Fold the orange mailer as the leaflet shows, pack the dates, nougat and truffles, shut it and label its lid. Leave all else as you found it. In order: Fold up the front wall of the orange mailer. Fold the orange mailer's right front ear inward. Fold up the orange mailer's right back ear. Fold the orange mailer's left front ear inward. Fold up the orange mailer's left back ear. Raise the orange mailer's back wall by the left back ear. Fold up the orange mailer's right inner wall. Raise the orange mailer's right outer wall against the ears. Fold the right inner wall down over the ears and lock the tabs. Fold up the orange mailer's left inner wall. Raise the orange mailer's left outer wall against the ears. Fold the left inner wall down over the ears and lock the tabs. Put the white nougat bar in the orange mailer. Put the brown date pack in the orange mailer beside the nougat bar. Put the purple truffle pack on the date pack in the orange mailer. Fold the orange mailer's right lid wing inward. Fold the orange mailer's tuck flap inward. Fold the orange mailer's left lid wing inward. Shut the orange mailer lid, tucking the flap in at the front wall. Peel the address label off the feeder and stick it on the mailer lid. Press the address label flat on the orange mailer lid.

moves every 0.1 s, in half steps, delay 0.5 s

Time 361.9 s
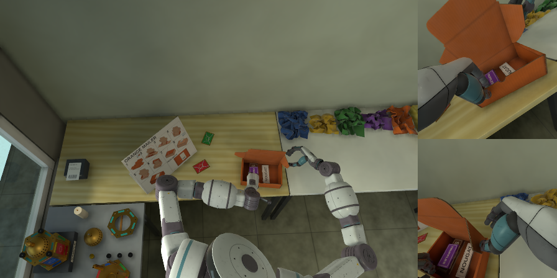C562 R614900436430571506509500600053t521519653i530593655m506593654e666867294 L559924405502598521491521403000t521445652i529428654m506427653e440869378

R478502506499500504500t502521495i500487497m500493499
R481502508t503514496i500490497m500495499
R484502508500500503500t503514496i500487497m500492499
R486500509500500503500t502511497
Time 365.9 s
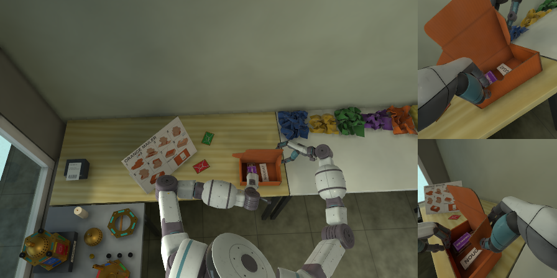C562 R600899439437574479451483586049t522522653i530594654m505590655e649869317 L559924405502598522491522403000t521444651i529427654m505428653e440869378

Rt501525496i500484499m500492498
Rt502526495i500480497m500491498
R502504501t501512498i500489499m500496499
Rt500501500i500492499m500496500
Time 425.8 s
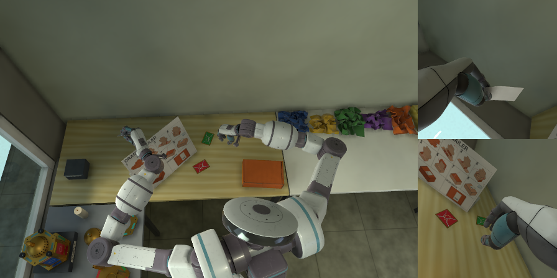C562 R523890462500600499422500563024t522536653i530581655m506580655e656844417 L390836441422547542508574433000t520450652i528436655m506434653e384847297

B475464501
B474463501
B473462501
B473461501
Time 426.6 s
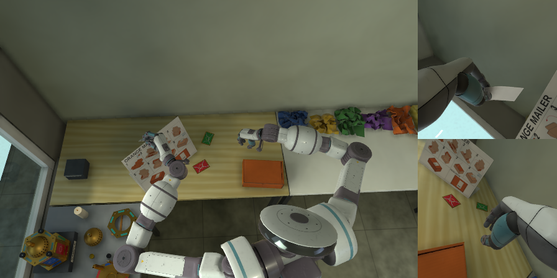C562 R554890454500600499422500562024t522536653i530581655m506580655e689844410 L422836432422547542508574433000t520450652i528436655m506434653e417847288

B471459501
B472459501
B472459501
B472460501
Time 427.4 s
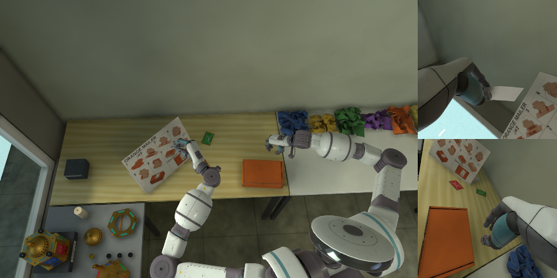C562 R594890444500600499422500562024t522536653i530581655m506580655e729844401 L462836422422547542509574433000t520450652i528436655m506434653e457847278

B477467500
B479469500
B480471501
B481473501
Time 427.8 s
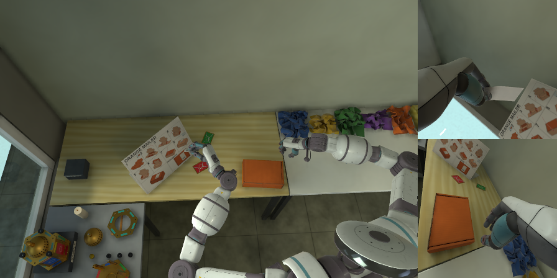C562 R613890440499600499421500562024t522536653i530581655m506580655e747844396 L481836417422547541509574433000t520450652i528436655m506434653e476847273

B483475500
B485478500
B486481501
B488483501
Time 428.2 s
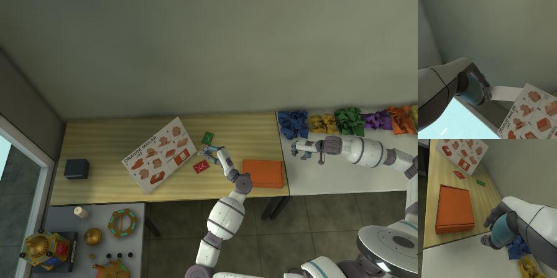C562 R629890436499600499421500562024t522536653i530581655m506580655e763844393 L497836413422547541509574433000t520450652i528436655m506434653e492847269

B490486500
B493489500
B495493500
B497495500
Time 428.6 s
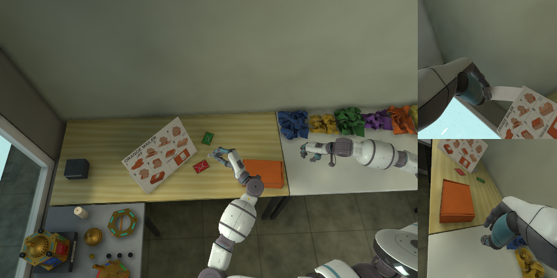C562 R641889433499600499421500562024t522536653i530581655m506580655e774844390 L509836410422547541509574433000t520450652i528436655m506434653e503847266

hold
hold
R493502502500498500500 L504504501
R469510512500486500500 L531526505500502500500
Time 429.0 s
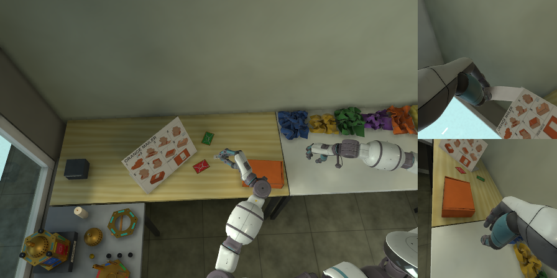C562 R647889432499600499421500562024t522536653i530581655m506580655e779844389 L515836408422547541509574433000t520450652i528436655m506434653e509847265

R442518521500472500500 L560550510500504503500
R427524528500464500500 L576566515500504503500
R425526531502464501500 L576566515500502503500e524544535
R425524531502464501500 L579564514500504503500e524542535
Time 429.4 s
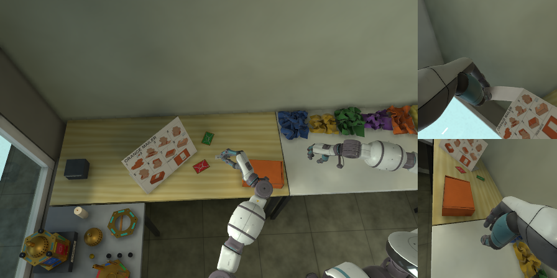C562 R648890432500600499421500562024t522536653i530581655m506580655e780844389 L516836408422547541509574433000t520450652i528436655m506434653e510847265

R424522528500464503500 L579560511500504503500e527544535
R425524527500464503500 L579566511499504502500e531550533
R426524529502464501500 L578564513500504503500t504476490i500521490e532550534
R426522529502464501500 L578564513500504503500e533548532
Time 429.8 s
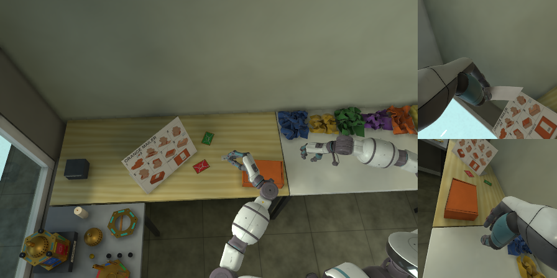C562 R636893436500600499410500545024t522536653i530581655m506580655e767847395 L528846410422546543507574433000t520450652i528436655m506434653e514856271

R428524526502468501500 L576566512499504502500i499519491e536550532
R454512518502480501500 L575562513500504503500i496514494e539546531
R484504505 L578564513500504503500i495511495m500509495e542546531
L582562511500506503500e543546529
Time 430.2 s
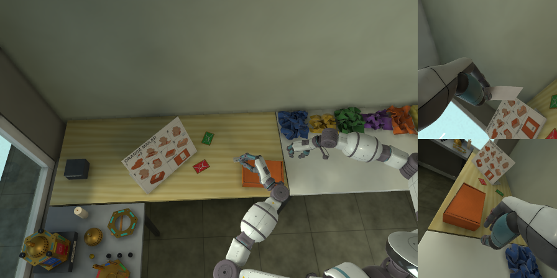C562 R620898442500600499402500520024t522536653i530581655m506580655e749850400 L544859413423544545504574433000t520450652i528436655m506434653e520865278

L582560511i498517492m501508496e543546529
L574562511499504502500e544544528
L569558511500504503500e545540526
L560552510t500476490i495514494e539534521
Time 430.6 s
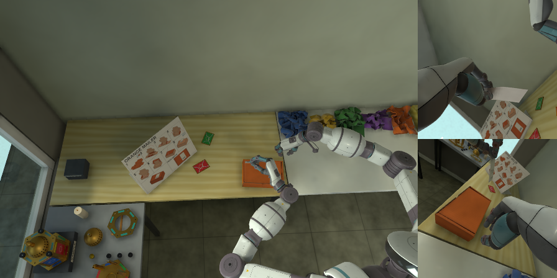C562 R608902447500600499400500501024t522536653i530581655m506580655e736851402 L560873416423543547501575433000t523450652i533437655m506434653e528875285

L550542507e532526517
L529522504500502500500e517514510
L510506503i498519491m500509495
L500502500
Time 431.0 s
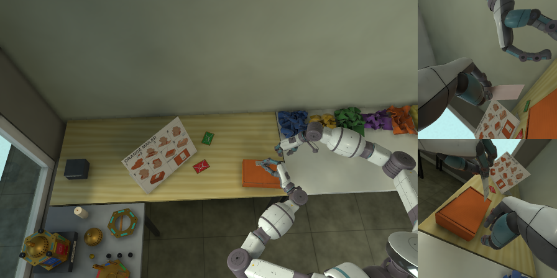C562 R608902447500600500400500501024t522536653i530581655m506580655e736851402 L576885418424542550497574433000t524450652i534437655m506434653e537884290

hold
Li494511495m501508496
Lt499481493i493506498m501505498
R503502500 Lt498485494
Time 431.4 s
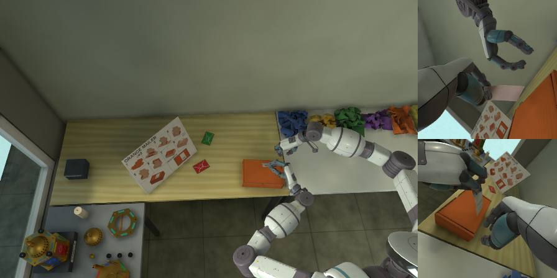C562 R608902447500600500400500501024t522536653i530581655m506580655e736851402 L585892420424541551496575434000t522450652i530435655m506434653e542888293

R504502501 Li497512495
Li499515494
hold
hold
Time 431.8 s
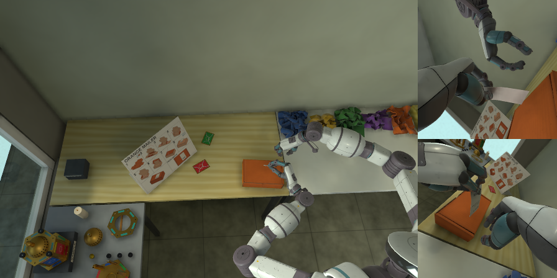C562 R608902447500600500400500501024t522536653i530581655m506580655e736851402 L585893420424541551496575434000t523450652i533437654m505434652e542888293

L501514506503496510500
L502526511504492521500i498512495
R500500500 L503534512504492525500t500483494m501506497
L503532512502492524500t500484494
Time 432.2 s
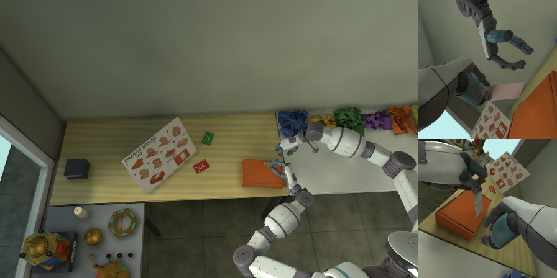C562 R609902447500600500400500501024t522536653i530581655m506580655e737851402 L585893420424541551496575434000t522450652i531436655m505434653e542888293

L502532504498494519500
L499534494496496512500e508504503
L500532487491498506500t499483494
L499530484489500502500
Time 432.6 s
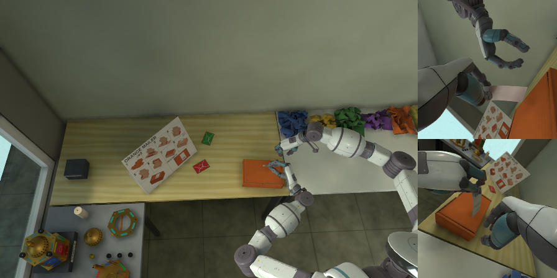C562 R609902447500600500400500501024t522536653i530581655m506580655e736851402 L585896421419533549491575435000t522451652i531437655m505434653e545890295

L500528483487500500500
L499528484484500501500
L499528484484500501500
L499528484486500499500
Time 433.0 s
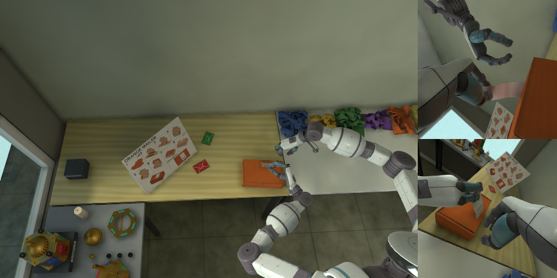C562 R609902447500600500400500501024t522536653i530581655m506580655e736851402 L585902421414524545485573433000t522451653i530437655m505434653e547892296

L499530484486500499500e495500494
L497528488487500500500e495498496
L498518493
L500506497
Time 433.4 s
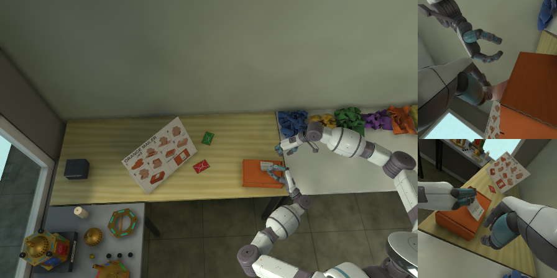C562 R609902447500600500400500501024t522536653i530581655m506580655e736851402 L585908418414527542484566426000t522451653i530437655m505434653e546893293

hold
hold
hold
hold
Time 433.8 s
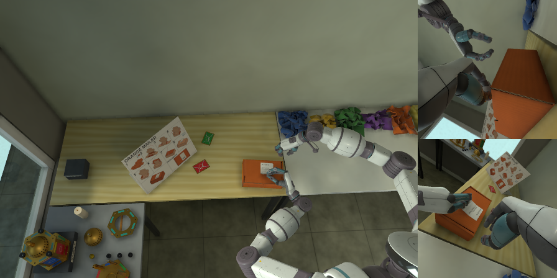C562 R609902447500600500400500501024t522536653i530581655m506580655e737851402 L584914415414531540484559420000t522451653i530437655m505434653e545893292

L501500498
hold
R498498499
Lt498484494
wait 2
R472512487500494500500 L503500502500496500500
R445522474500490500500 L504500505500492500500
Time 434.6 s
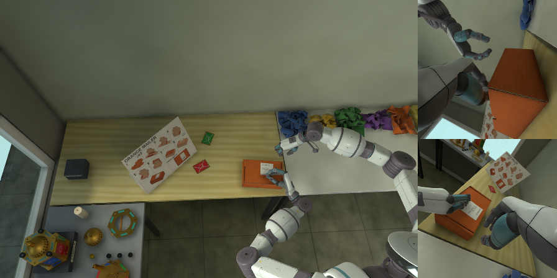C562 R609902447500600500400500501024t522536653i530581655m506580655e736851402 L584915414414531540484559420000t522451653i530436655m505434653e546893292

R428528466500488500500e436510502 L504500505500490500500t499483494i499513495m501506497
R427524471500490500500 L502498507500490500500t498484494i499512495
R428522469500490500500
R434528468500490500500
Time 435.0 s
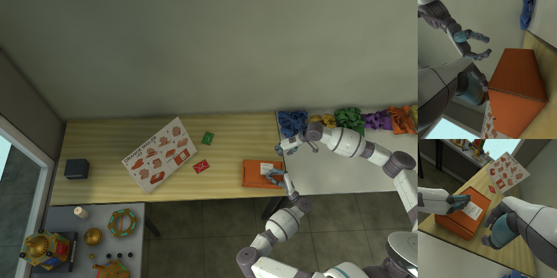C562 R607902446500600500400500500024t522536653i530581655m506580655e735852402 L584914415413531539485559420000t522451653i530437655m505434653e546893292

R442526474502492501500
R453520480502494501500
R474512488
R492504497500498500500
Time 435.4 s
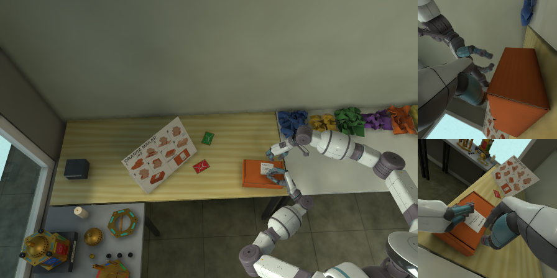C562 R592908439500600499400500492024t522536653i530581655m506580655e721854402 L585914416411531534490559420000t522451653i531438655m506434653e550895295

hold
hold
R503510500
R506522499
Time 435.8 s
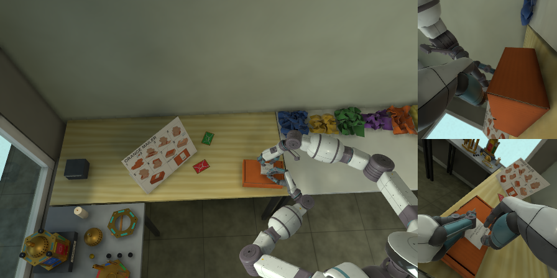C562 R582912435500600500401500487024t522536653i530581655m506580655e712857400 L585914415411531534490558420000t522451653i531437655m506434653e550895295

R508528499500502500500e510508497
R508524499e510506500
R506514499e506502499
hold
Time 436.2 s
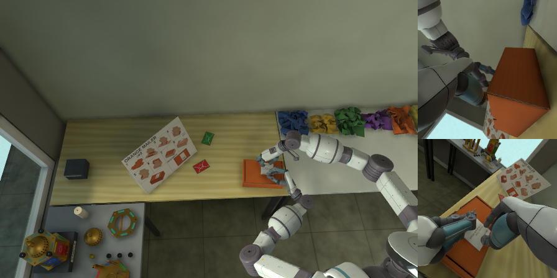C562 R582913435500600500401500487024t522536653i530581655m506580655e712857400 L585914415411531534490558420000t521451653i531437655m506434653e550895295

hold
Rt500498500
Lt499488496i499508497m500505498
R502512501 Lt500496499i500503499m500502499
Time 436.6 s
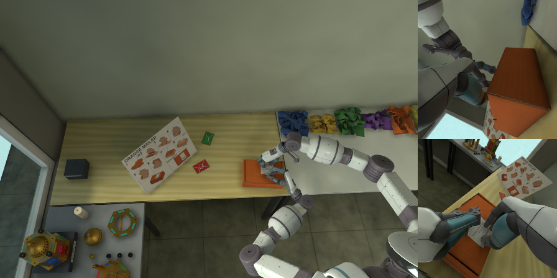C562 R584916435500600500401500488023t521537653i530581655m506580654e713858400 L585914415411531534490558420000t521451653i531437655m506434653e550895295

Rt501498501 L497498500t500501500i500499500m500499500
L498496499
Rt501497501 L498496499t500499500i500501500m501500500
L498498499t500499500i500501500
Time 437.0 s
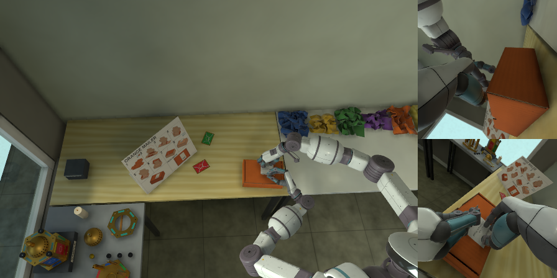C562 R584916435500600500401500488023t521537653i530581655m506580654e713858400 L585915415411531534490559420000t521451653i531437655m506434653e550895295

L498498499t500502500i500499499m500498500
Rt501496501 L497496498t499506499i500491500m499494500
L498494496t499511499i500492497m499489501
L498496496t499516499i499482499m500487501
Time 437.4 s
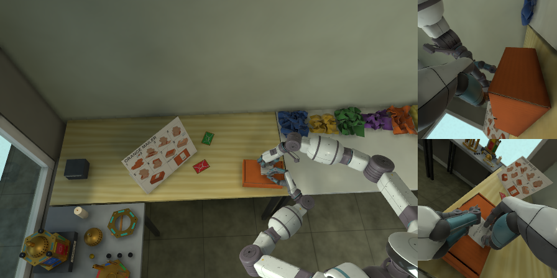C562 R584916435500600500401500488023t521537653i530581655m506580654e713858400 L585914415411531534490559420000t522453653i531435655m506433653e550895295

L500496493t498516500i499489500m500491501
Rt500496501 L500496470t496514500
Rm499501501 L499494447t496510501m500499501e478498469
Rt497496501 L492490437e471492461
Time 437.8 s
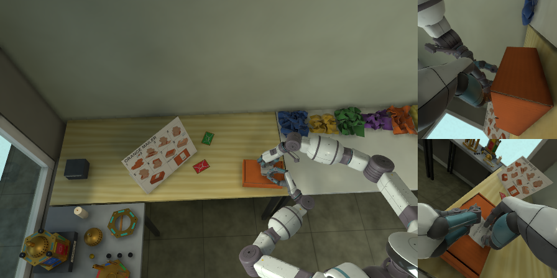C562 R584916435500600500401500488023t521537653i530581655m506580654e713858400 L585913414411531534490558420008t522457652i531429654m505428653e549894294

L485482439t496504501i500501500e468488459
Rt497497500m501500500 L479476444t498500501e467484458
L479476452t499497501e467484463
Rt497498500 L483482472t500495500
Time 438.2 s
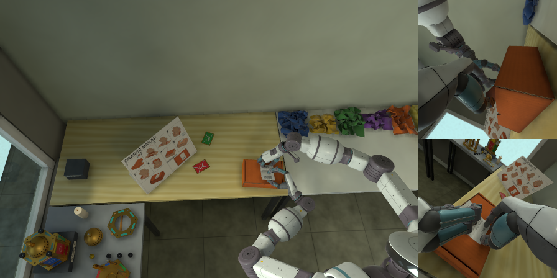C562 R584916435500600500401500488025t524535653i530580655m506580654e713858400 L585912408411531534490559420032t523471652i530418654m506419654e547894290

Rm500501500 Lt501495500
Rt497498500 L499500502t501495500
Rt496499501 L500502503t501496500
Lt501496500
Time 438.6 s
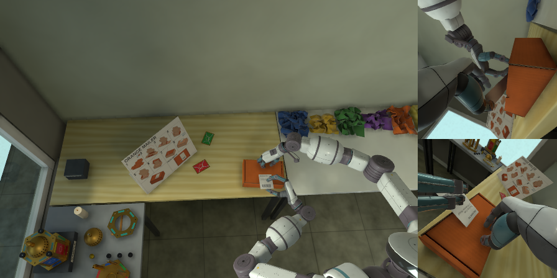C562 R584916435500600500401500488025t523535653i530581655m506580654e713858400 L581907396411531534489559420035t519474653i530419654m506419655e540891282

Rm500501501 Lt501497500
Rt496498500 L498502503t502498500
Rm500499500 L499504504
L499504504
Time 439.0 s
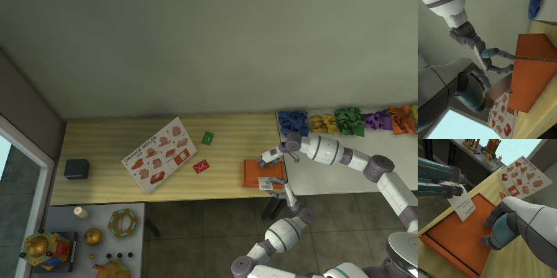C562 R584916435500600500401500488025t523535653i530581655m506580654e713858400 L580906395411531534490559420029t520468653i530419654m506419655e539891281

Rt496499500
hold
Lt500501499
R505498506t495499500 L499502502t500499500i500502500m500504500
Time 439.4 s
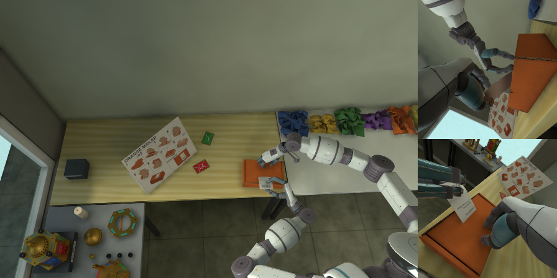C562 R584916435500600500401500488025t522535654i530581655m506580655e713858400 L580907395411531534490559420026t522465653i530419654m506419655e539891281

R512476511t495499499 L498504499t499500500i500504500m500505500
R524458518500502500500t498499499 L498504496t499501500m500505500
R542456521500506500500t502501500 L499502494i500504500m500505500
R553470522500508500500t504501500 L500504493t500501500i500504500m500505500
R559480524499508502500 L502504494i500504500m500506500
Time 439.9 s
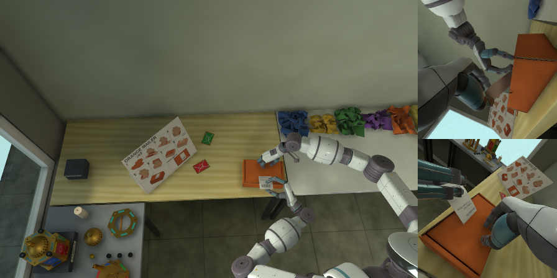C562 R584916435500600500401500488025t522535654i530581655m506580654e713858400 L580907395411531534490559420026t522466653i530419654m506419655e539891281

R556482525499510502500e556488502 L501504496i500504500m500506500
R558482526500510500500e555484503 L498506496i500504500m500506500
R558482526500510500500e553484502 L499506494i500504500m500506500
R559484521498508499500 L500506493i500505500
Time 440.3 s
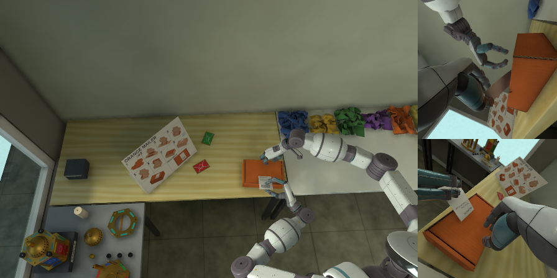C562 R590909438500600500400500491025t519535653i530581655m506580654e721855402 L580907395411531534490559420021t521466653i530424654m506426655e539891280

R546486519498506499500 Li500505500
R523492510500504500500 Li500505500
L498504499t500494499i500501499m500502499
Lt501485497i500506497m501505498
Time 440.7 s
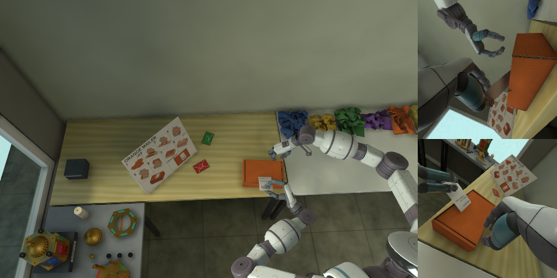C562 R602905444500600500400500497024t521536653i530581655m506580654e733852402 L580908394411531534490559420016t521467653i530429655m506433655e539891279

Lt502475493i499511494m501508496
Lt503477492i499512494m501507496
Lt501488496i499507497m500504498
Lt501487496i500509497m500506497
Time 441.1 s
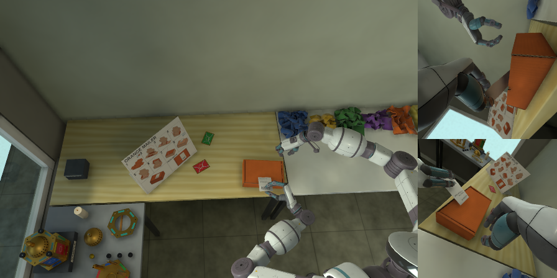C562 R610902447499600500400499502024t521536653i530581655m506580654e738851402 L580909393411531534490559420011t521466653i530434655m506436655e539891279

L500500500m500507497
L501500498t502486496i500510497
Lm501507497
hold
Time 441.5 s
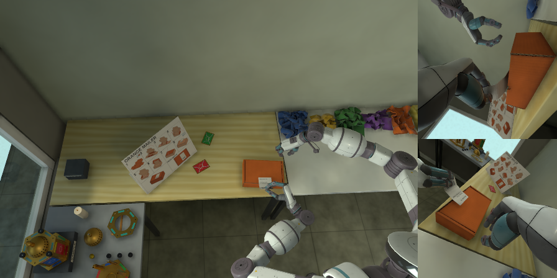C562 R610903447500600500400500501024t521536653i530581655m506580654e738851402 L580909393411531534490559420000t522454651i529438652m506440653e539891279

Lt501484495i499511496
L500500500
L502496501t501485495i500509496m500505497
L510478513508502499500t501488496i500507497m500504498
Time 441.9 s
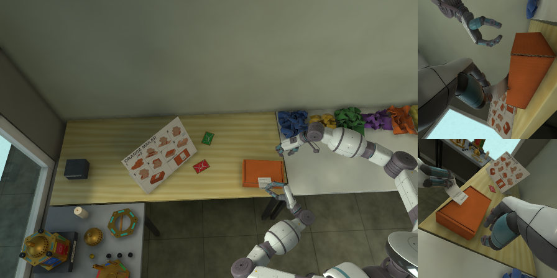C562 R610903447500600500400500501024t521536653i530581655m506580654e738851402 L580909393411531534490559420000t522455651i530439653m506441653e539891279

L520460527516506499500t500491497i500505497
L522454541520506500500t500492498i499504499m501503499e511496533
L519460552519506502500t500494498i500503499e512496541
L512470561516504502500m500502499e517498545
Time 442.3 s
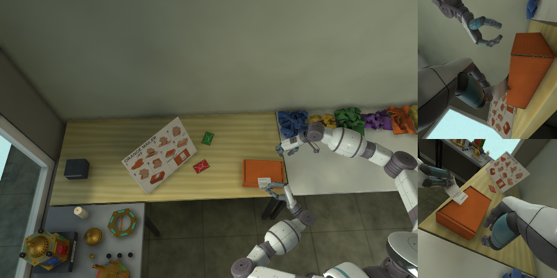C562 R610903447500600500400500501024t521536653i530581655m506580654e738851402 L580909393411531534490558420000t522455652i529440653m506441654e539891279

L505482566513502500500e521502543
L500488570511500498500t499495499i500502499e524500545
L501498568508500499500e525502544
L501508568506500499500t499494499i500503499e526502542
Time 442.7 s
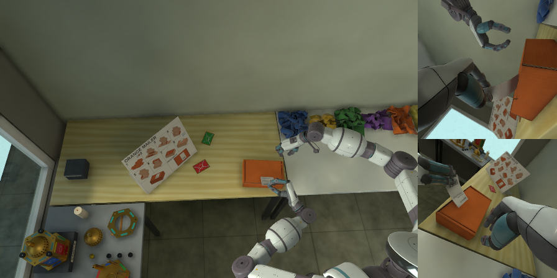C562 R610902446500600500400500501024t521536653i530581655m506580654e738851402 L584901399412527540488567427000t522455652i529439654m506441654e541891285

L503514562503502500500t499493498i499504498m501503499e524502538
L502520534497502500500i499505498
L499528502492502501500t499492497i499506498
L499530484490502500500m500503498
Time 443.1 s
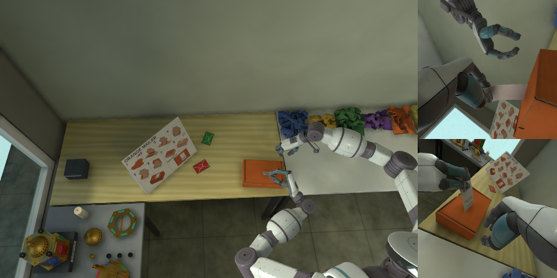C562 R610903447500600500400500501024t521536653i530581655m506580654e738851402 L585897413413523542487573433000t522456652i530439654m505441654e546891294

L499528482488500499500t499495499i500503499m500502499
L499530482487500500500
L500530483484500501500
L499532484484500501500e494500491
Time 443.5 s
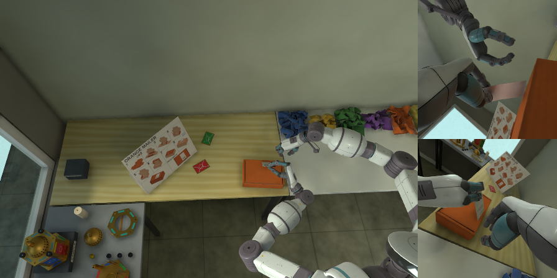C562 R610903447500600500400500501024t521536653i530581655m506580654e738851402 L585900423413523543487573433000t522456653i529439653m506441654e549892299

L501530486486500499500e495498494
L500530487488500499500
L500528487490500500500
L500520493493500500500
